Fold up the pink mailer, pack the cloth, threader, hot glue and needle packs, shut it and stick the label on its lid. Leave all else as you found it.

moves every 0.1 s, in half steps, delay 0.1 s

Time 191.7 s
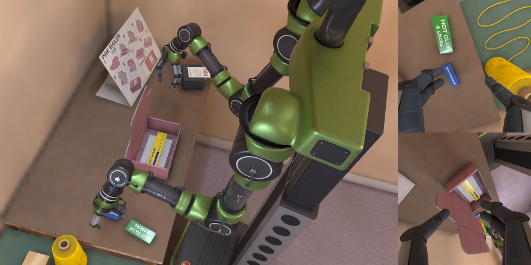C552 R507778525493588454575474439055t500464645i512536646m488536647e585755488 L467807381501600501436502423075t500547645i512455647m488455646e561759370

B495443538
B495440540
B495443538
B495450534
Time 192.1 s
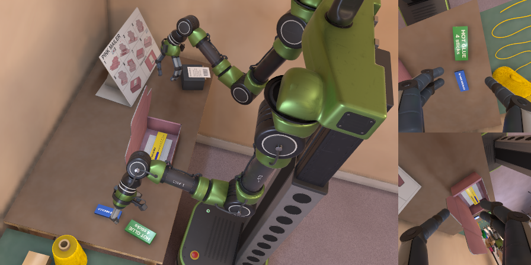C552 R506778536497588453581474447055t500464645i512536646m488536647e587755506 L482806389500600501445501417075t500547645i512455647m488455646e576759386

B496460527
B498473519
B499488509
hold
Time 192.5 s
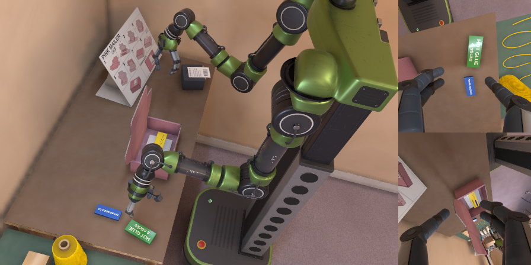C552 R504778544501588452585474454055t500464645i512536646m488536647e587755520 L492806395500600501452501413075t500547645i512455647m488455646e585759400

hold
hold
hold
hold
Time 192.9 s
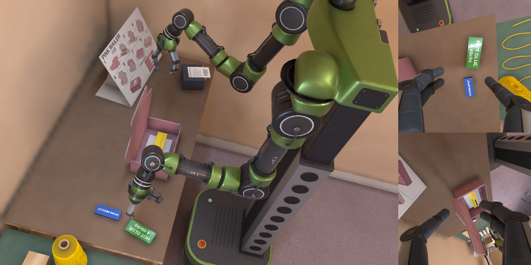C552 R503778543502588453585474454055t500464645i512536646m488536647e587755520 L492807394501600501452501412075t500547645i512455647m488455646e586759400

hold
hold
hold
hold
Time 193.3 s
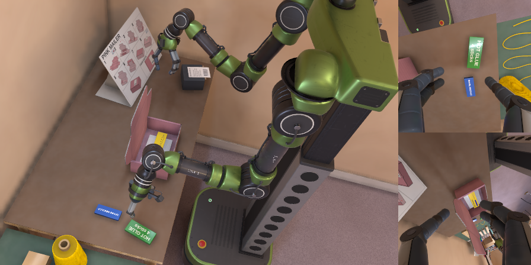C552 R504778544501588453585474454055t500464645i512536646m488536647e587755521 L492806395500600501452501412075t500547645i512455647m488455646e586759400

L500524490
L497548482
L497572474500498500500
L495584470
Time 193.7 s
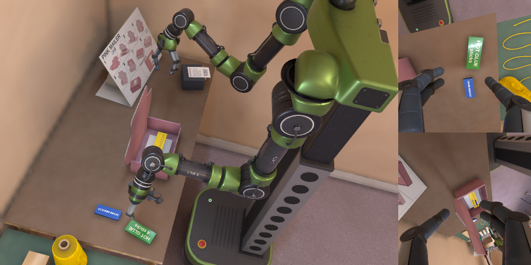C552 R504778543501588453585474454055t500464645i512536646m488536647e587755521 L492809393501600501452501412075t500547645i512455647m488455646e586759400

L495592468
L495594466500498500500
L495596470
L497592476
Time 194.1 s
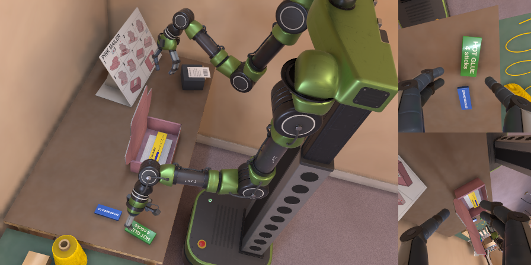C552 R504778544501588453585474454055t500464645i512536646m488536647e587755521 L491823389501600501453501412075t500547645i512455647m488455646e584759400

L500582486500498502500
L500568494
L502552498
L502538500
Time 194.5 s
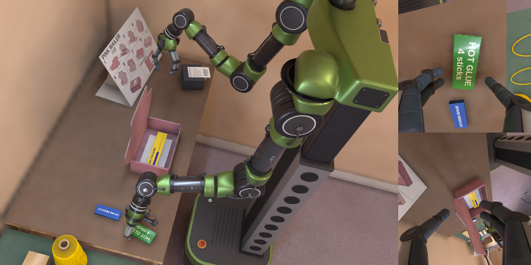C552 R504778544501588453585474454055t500464645i512536646m488536647e587755521 L490836386501600501453502411075t500547645i512455647m488455646e581758400

L502522500
hold
L502504500
hold
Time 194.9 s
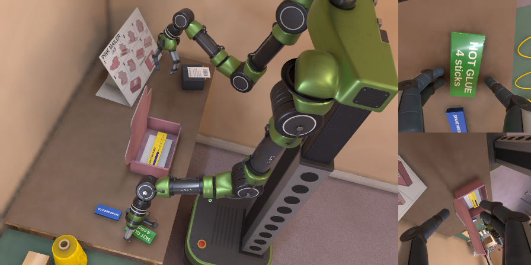C552 R504778544501588453585474454055t500464645i512536646m488536647e587755521 L490842386500600501454501411075t500546645i512455647m488455646e580758400

hold
Lt500491500i500509500m500509500
Lt500488500i500512500m500512500
Lt500488500i500512500m500512500
Lt500488500i500512500m500511500
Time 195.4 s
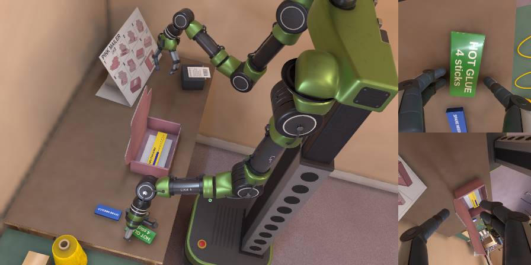C552 R504778544501588453585474454055t500464645i512536646m488536647e587755521 L490842386500600501454501411065t500542645i512460646m488461647e580758400

Lt500494500i500504500m500504500
Lt500483496i500513497m500513497
Lt500473492i500520495m500520495
L504504500t500472490i500521494m500521494
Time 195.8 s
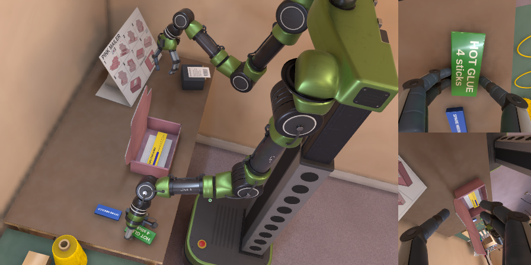C552 R504778544501588453585474454055t500464645i512536646m488536647e587755521 L490842386500600501454501411047t500533645i512469646m488470646e580758400

Lt500473491i500522494m500522494
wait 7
L504494500
L504482500
L502466500
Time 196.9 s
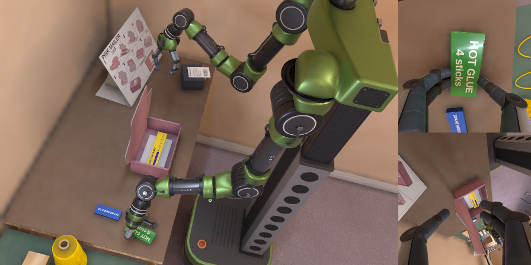C552 R504778544501588453585474454055t500464645i512536646m488536647e587755521 L490842386500600501454501411044t500531644i512469646m488470646e580758400

L502452504
L505440524502494500500
L508434552502488502500
L509438588504486502500
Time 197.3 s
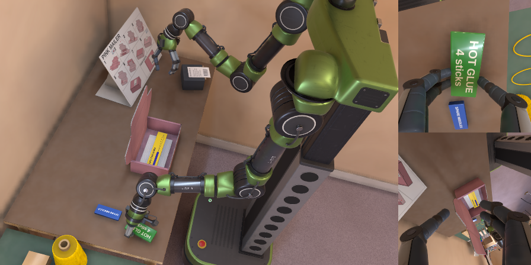C552 R504778543501588453585474454055t500464645i512536646m488536647e587755521 L490836386500600501454501411044t500531644i512469646m488470646e582758400

L510446616504486502500
L512456634504488502500
L513460642504488502500
L513464644504490502500
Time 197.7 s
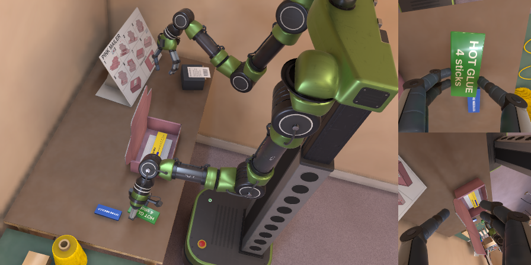C552 R504778544501588453585474454055t500464645i512536646m488536647e587755521 L491828400499600503460502408044t500531644i512469646m488470646e583759401

L513464644506490502500
L513466644506492502500
L515468646506490504500
L513470646506490504500
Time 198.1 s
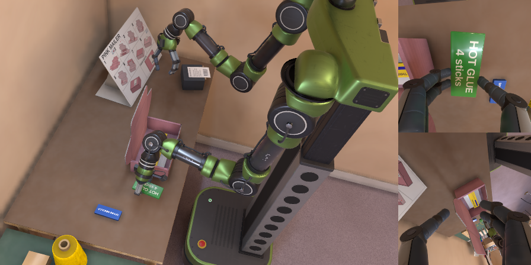C552 R504778544502588453585474454055t500464645i512536646m488536647e587755521 L493821425497600505466503406044t500531644i512469646m488470646e579758403

L515472648506490504500
L513476648506490502500
L513480644506490504500
L510488628506486504500
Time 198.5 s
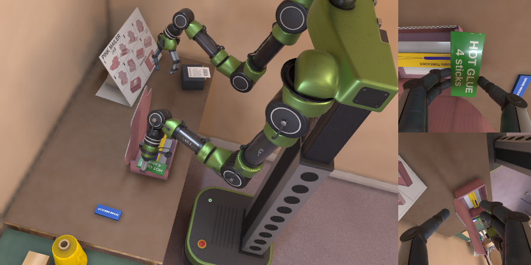C552 R504778544501588453585474454055t500464645i512536646m488536647e587755521 L495817446494600507471505404044t500531644i512469646m488470646e573757410

L509500606504482504500
L506526570498486496500
L503554536494492490500
L500574512489496484500
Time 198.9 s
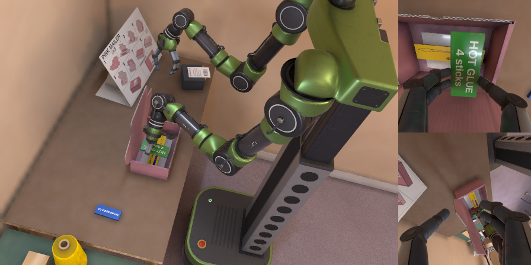C552 R504778544501588453585474454055t500464645i512536646m488536647e587755521 L496816466491599508478506403044t500531644i512469646m488470646e567754420

L500580502489498484500
L500570498
L502558498
L502542498
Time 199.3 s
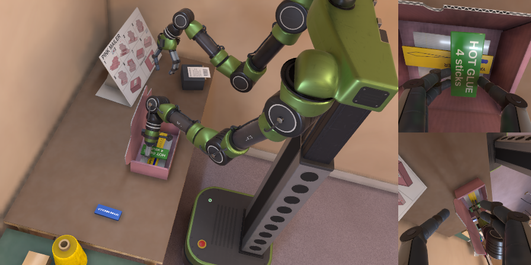C552 R504778544501588453585474454055t500464645i512536646m488536647e587755521 L496829469500600502481502402044t500531644i512469646m488470646e560750427

L504530498
hold
hold
hold
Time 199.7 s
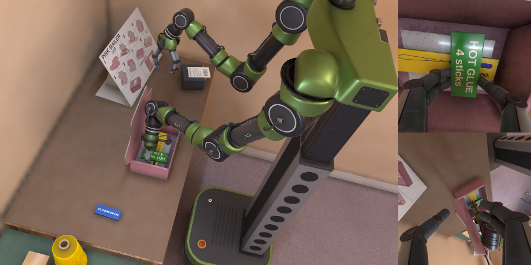C552 R504778544501588453585474454055t500464645i512536646m488536647e587755521 L496835469500600501482501402044t500531644i512469646m488470646e558749429

hold
L500502498t500487497i500512498m500512498
Lt500499500i500501500m500501500
Lt500501500i500499500m500499500
Lt500502500i500497500m500497500
Lt500503500i500496500m500497500
Lt500508500i500492500m500492500
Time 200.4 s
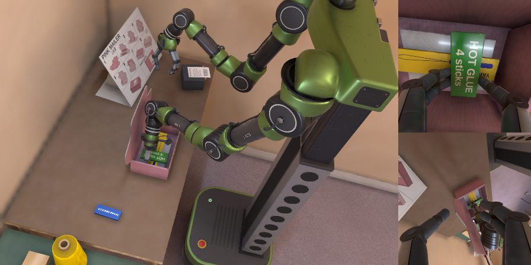C552 R504778544501588453585474454055t500464645i512536646m488536647e587755521 L496835469500600501481501402048t500533644i512467646m488468646e558749429

Lt500510501i500491500
Lt500511501i500491500
Lt500509502i500493501
Lt500508501i500499500
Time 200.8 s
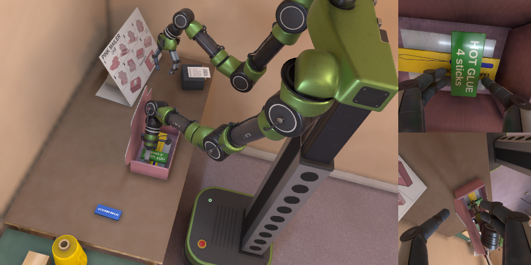C552 R504778544501588453585474454055t500464645i512536646m488536647e587755521 L496835469500600501481501402065t500541645i512458646m488460646e558749429

Lt500506501i500502500
L502502496i500503500
L502500496
Lt500502500
L502492496t500501500
L502480496t500499500
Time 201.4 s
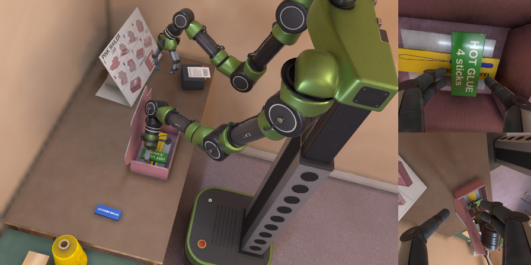C552 R504778544501588453585474454055t500464645i512536646m488536647e587755521 L496835469500600501481501402069t500546646i512459646m488460646e558749429

L502460496502500502500t500498500
L504436498504500504500t500496500
L504418498508500510500
L504404498513500516500
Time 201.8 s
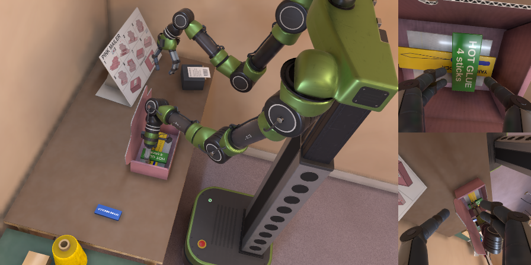C552 R504778544501588453585474454055t500464645i512536646m488536647e587755521 L496830469499600502482502402068t500544646i512459646m488460646e560750427

L497418476513502516500
L486448444508504510500t500499500
L473478407502504502500
L462498381498506498500
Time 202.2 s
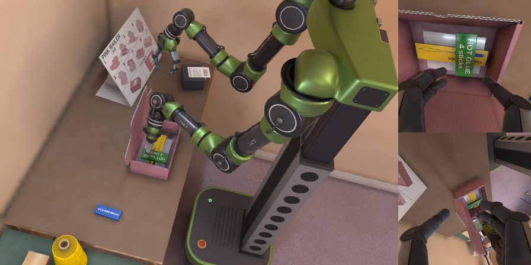C552 R504778544501588453585474454055t500464645i512536646m488536647e587755521 L495817466492599508480506402066t500542646i512459646m488460646e566754420

L456506365496506496500
L453510359496506494500
L451510357494504494500
L449510358494504494500
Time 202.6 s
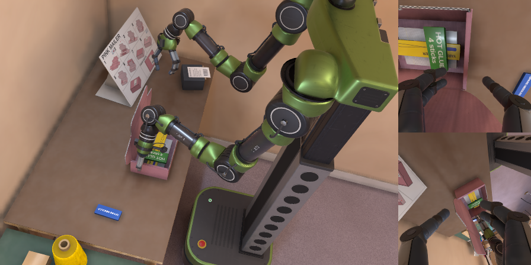C552 R504778544501588453585474454055t500464645i512536646m488536647e587755521 L489817447494600507477506403065t500542646i512459646m488460646e568756412

L445510360494504496500
L444510362494504496500
L436510366494502496500
L426510372494502496500
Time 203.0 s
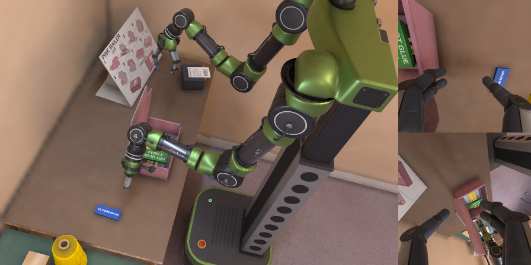C552 R504778544501588453585474454055t500464645i512536646m488536647e587755521 L480819425498600505475504403065t500542646i512459646m488460646e566756408

L422508386
L427506404496500498500
L446504432
L469502461
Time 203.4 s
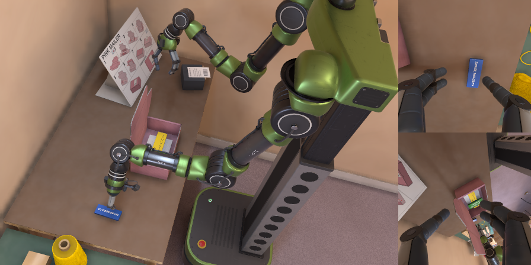C552 R504778544501588453585474454055t500464645i512536646m488536647e587755521 L468821406500600503474503403065t500542646i512459646m488460646e557753405

hold
L498498494498500502500
hold
L502498500
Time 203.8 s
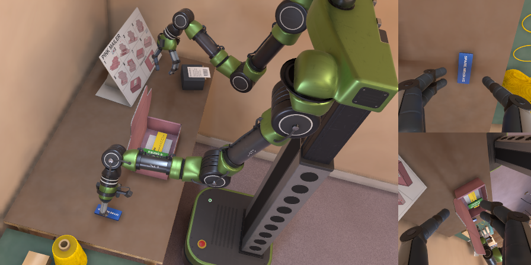C552 R504778544501588453585474454055t500464645i512536646m488536647e587756521 L464821401501600502475502403065t500542646i512459646m488460646e553752405

L502502500
L502524498
L504550494
L506574494
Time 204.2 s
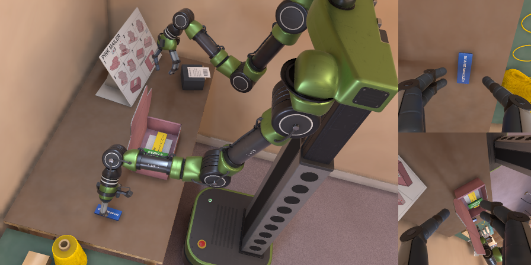C552 R504778544501588453585474454055t500464645i512536646m488536647e587755521 L464822401500600501475501403065t500542646i512459646m488460646e553752405

L506586494
L504582496
L502568498
L502552498
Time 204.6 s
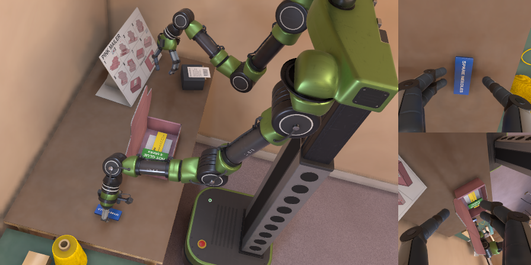C552 R504778544501588453585474454055t500464645i512536646m488536647e587755521 L465835400501600501475502403065t500542646i512459646m488460646e550751405

L504538498
hold
L504510500
hold
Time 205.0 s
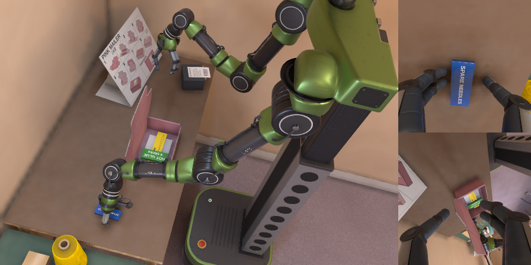C552 R504778544501588453585474454055t500464645i512536646m488536647e587755521 L464842400500600501475501403065t500541646i512459646m488460646e547749405

hold
hold
Lt500496500i500504500m500504500
Lt500488500i500512500m500512500
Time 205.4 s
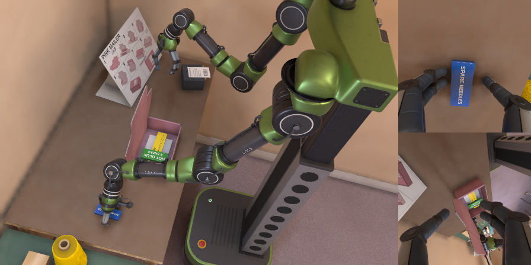C552 R504778544501588453585474454055t500464645i512536646m488536647e587755521 L465842400500600501475500403065t500542645i512459646m488460646e547749405

hold
Lt500488500i500512500m500512500
Lt500488500i500506500m500505500
Li500505500m500505500
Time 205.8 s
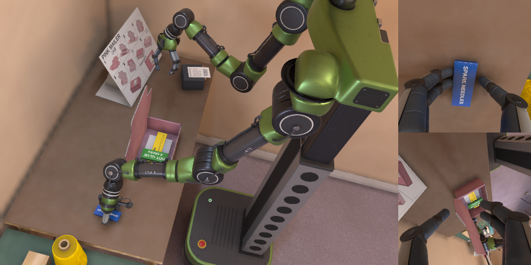C552 R504778544501588453585474454055t500464645i512536646m488536647e587755521 L464842400500600500475500403047t500534646i512470646m488471646e547749405

Lt500495500i500505500m500504500
Lt500499500i500500501m500501500
Lt500489497i500507498m500507498
Lt500478492i500514495m500515495
Lt500471488i500520493m500520493
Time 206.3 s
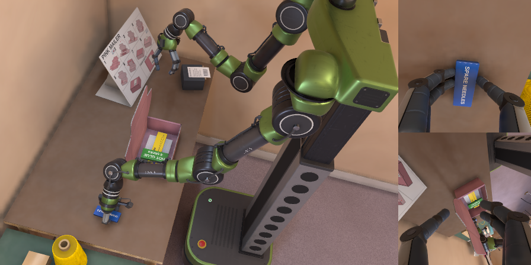C552 R504778544501588453585474454055t500464645i512536646m488536647e587755521 L464842400500600501475500403036t500528645i512476646m488475646e547749405

L504504500m500520493
Lt500474490m500521493
Li500520493
hold
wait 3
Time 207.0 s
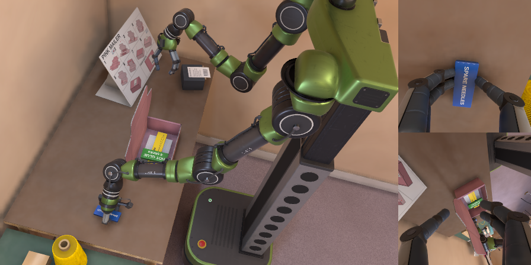C552 R504778544501588453585474454055t500464645i512536646m488536647e587755521 L464842400500600501475501403034t500526644i512476646m488476646e546749405

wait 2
L504494500
L504482500
L504466500
L504452502
L519442515502496502500
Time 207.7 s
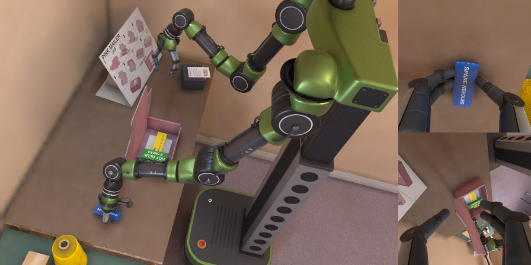C552 R504778544502588453585474454055t500464645i512536646m488536647e587756521 L465840400500600501475501403034t500526644i512476646m488475646e548750405

L535436533504492504500
L560442558506490504500
L579448578508492504500
L589458589508492502500
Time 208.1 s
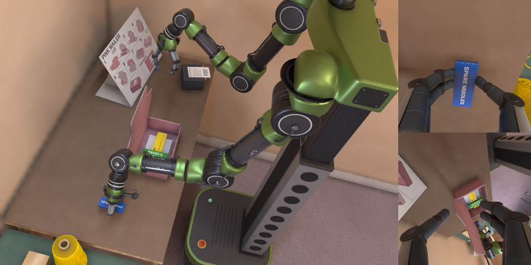C552 R504778544501588453585474454055t500464645i512536646m488536647e587756521 L470830406498600503478503402034t500526644i512476646m488475646e556753405

L593462595508494502500
L591464599508494502500
L589466603508496502500
L583468607508498502500
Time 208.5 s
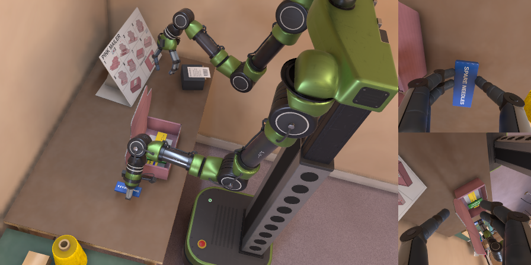C552 R504778544501588453585474454055t500464645i512536646m488536647e587755521 L484824421496600507482506402034t500526644i512476646m488475646e570757406

L578470614508498504500
L568472620508500504500
L558476624508500504500
L550480628508500504500
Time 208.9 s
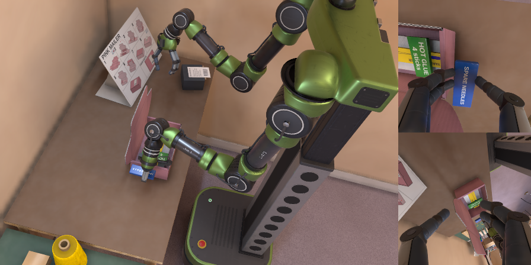C552 R504778544501588453585474454055t500464645i512536646m488536647e587755521 L495819437494599510483509402034t500526644i512476646m488475646e577758406

L544484633508500504500
L540486633506502506500
L536488635506502506500
L536492635506502506500
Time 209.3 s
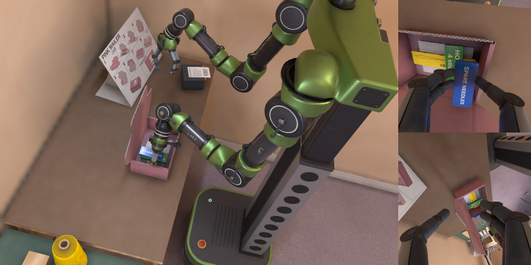C552 R504778544502588453585474454055t500464645i512536646m488536647e587755521 L502816457491599514482512402034t500526644i512476646m488475646e576757410

L534492633508502508500
L532496617508500508500
L525502595506500508500
L516526562494498496500
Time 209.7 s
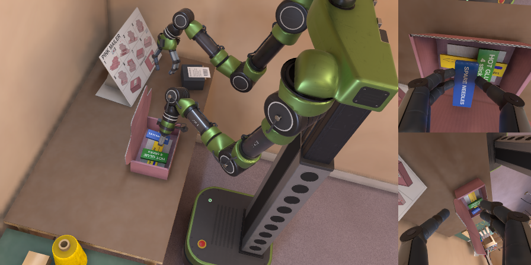C552 R504778544501588453585474454055t500464645i512536646m488536647e587755521 L508816481487598517481514403034t500526644i512476646m488475646e572755419

L507552534481500485500t500475491m500522492
L500572514473500475500
L498578504473500475500
L500570500481500481500
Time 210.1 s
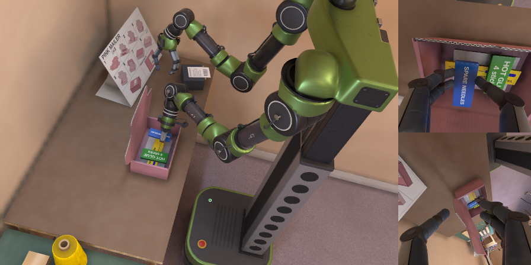C552 R504778544501588453585474454055t500464645i512536646m488536647e587755521 L509824487494600508482507402034t500526644i512476646m488476646e567751429

L502558496
L504544496
L502530496
L502516496
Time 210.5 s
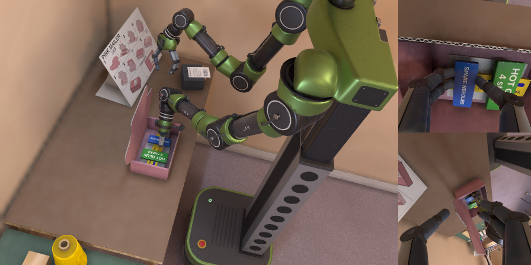C552 R504778544501588453585474454055t500464645i512536646m488536647e587755521 L509833487501600502482502402034t500526644i512476646m488476646e560746438

hold
L502502498
hold
hold
L502498498
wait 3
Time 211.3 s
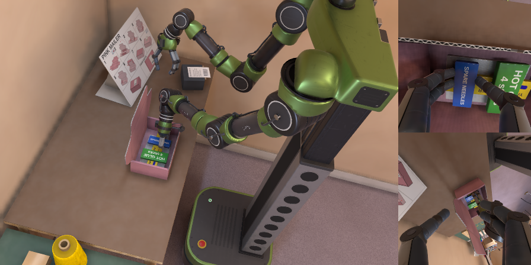C552 R504778544501588453585474454055t500464645i512536646m488536647e587755521 L509835487501600502482502402034t500526644i512476646m488476646e559745439

Lt500479493i500518494m500519494
L502500498t500491498i500508498m500508498
Lt500501500i500499500m500499500
Lt500502500i500498500m500498500
Lt500503500i500497500m500497500
Lt500504500i500497500m500497500
Lt500509501i500492500m500491500
